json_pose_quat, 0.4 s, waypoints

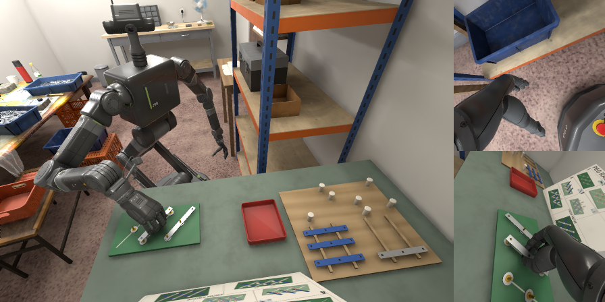R 453 -440 877, 0 0 -100, 99 14 0, 12, tips 15 33 124, 21 61 126, 4 59 125, -12 56 122, -28 56 110. L 102 400 347, -26 -48 -84, -57 -62 53, 96, tips 15 12 123, 21 -106 124, 4 -106 125, -13 -107 122, -28 -104 102. Base. Camera 868 -614 1472, -43 63 -65, 86 51 -6
{"right": {"position": [0.453, -0.440, 0.877], "rotation": [0.000, 0.657, 0.754, 0.001], "gripper": 0.012, "thumb": [0.015, 0.033, 0.124], "index": [0.021, 0.061, 0.126], "middle": [0.004, 0.059, 0.125], "ring": [-0.012, 0.056, 0.122], "little": [-0.028, 0.056, 0.110]}, "left": {"position": [0.102, 0.400, 0.347], "rotation": [0.281, 0.900, -0.330, -0.043], "gripper": 0.096, "thumb": [0.015, 0.012, 0.123], "index": [0.021, -0.106, 0.124], "middle": [0.004, -0.106, 0.125], "ring": [-0.013, -0.107, 0.122], "little": [-0.028, -0.104, 0.102]}, "base": [0.000, 0.000, 0.000]}

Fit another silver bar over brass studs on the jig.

{"right": {"position": [0.453, -0.441, 0.870], "gripper": 0.000, "thumb": [0.015, 0.040, 0.122], "index": [0.020, 0.058, 0.125], "middle": [0.005, 0.057, 0.125], "ring": [-0.012, 0.054, 0.121], "little": [-0.028, 0.057, 0.110]}, "left": {"rotation": [0.281, 0.900, -0.330, -0.044]}}
